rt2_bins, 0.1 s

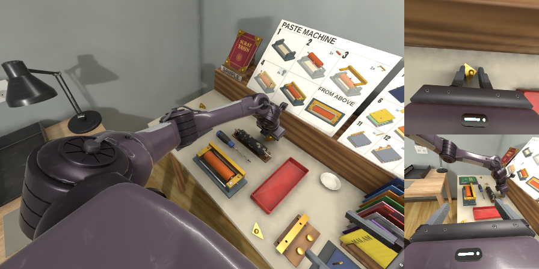R 345 -74 263, 25 91 -33, 97 -21 15, 110. L 712 204 26, 47 -6 -88, -12 -99 0, 31. Base. Camera 111 53 663, 46 46 -76, 70 -71 0

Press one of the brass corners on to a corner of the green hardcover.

0 128 128 128 128 128 128 0 128 128 128 128 128 128 185 128 128 128
